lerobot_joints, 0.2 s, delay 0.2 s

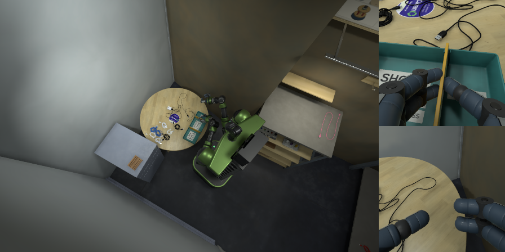R joints 29 2 130 59 -92 68, 564 -330 215, 84 -7 -53, -9 -100 0, 27, tips 0 -23 130, 12 21 130, -12 21 130. L joints -65 11 95 -40 -60 159, 455 -182 53, 73 31 -61, 34 -94 -8, 0, tips 0 8 145, 12 -7 146, -12 -7 146. Torso joints 282. Base. Camera -14 525 1984, 24 -27 -93, -73 -69 1
{"right_j1.pos": 29.3, "right_j2.pos": 2.3, "right_j3.pos": 130.3, "right_j4.pos": 58.7, "right_j5.pos": -91.9, "right_j6.pos": 68.4, "right_grip.pos": 21, "right_thumb_x.pos": 0.0, "right_thumb_y.pos": -22.5, "right_thumb_z.pos": 129.6, "right_index_x.pos": 11.5, "right_index_y.pos": 21.3, "right_index_z.pos": 130.4, "right_middle_x.pos": -11.5, "right_middle_y.pos": 21.3, "right_middle_z.pos": 130.4, "left_j1.pos": -65.2, "left_j2.pos": 10.6, "left_j3.pos": 94.5, "left_j4.pos": -39.6, "left_j5.pos": -60.1, "left_j6.pos": 158.7, "left_grip.pos": 0, "left_thumb_x.pos": 0.0, "left_thumb_y.pos": 8.4, "left_thumb_z.pos": 144.6, "left_index_x.pos": 11.5, "left_index_y.pos": -7.3, "left_index_z.pos": 146.2, "left_middle_x.pos": -11.5, "left_middle_y.pos": -7.0, "left_middle_z.pos": 145.9, "t1.pos": 281.6, "forward.pos": 0.0, "left.pos": 0.0, "turn_left.pos": 0.0}

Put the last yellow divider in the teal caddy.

{"right_j1.pos": 29.3, "right_j2.pos": 2.4, "right_j3.pos": 130.2, "right_j4.pos": 58.7, "right_j5.pos": -91.9, "right_j6.pos": 68.4, "right_grip.pos": 21, "right_thumb_x.pos": 0.0, "right_thumb_y.pos": -22.4, "right_thumb_z.pos": 129.9, "right_index_x.pos": 11.5, "right_index_y.pos": 21.6, "right_index_z.pos": 130.5, "right_middle_x.pos": -11.5, "right_middle_y.pos": 21.6, "right_middle_z.pos": 130.5, "left_j1.pos": -65.2, "left_j2.pos": 10.4, "left_j3.pos": 93.1, "left_j4.pos": -40.2, "left_j5.pos": -58.8, "left_j6.pos": 159.9, "left_grip.pos": 0, "left_thumb_x.pos": 0.0, "left_thumb_y.pos": -5.4, "left_thumb_z.pos": 138.1, "left_index_x.pos": 11.5, "left_index_y.pos": 5.5, "left_index_z.pos": 140.3, "left_middle_x.pos": -11.5, "left_middle_y.pos": 4.5, "left_middle_z.pos": 140.4, "t1.pos": 281.6, "forward.pos": -0.3, "left.pos": -0.1, "turn_left.pos": 0.0}
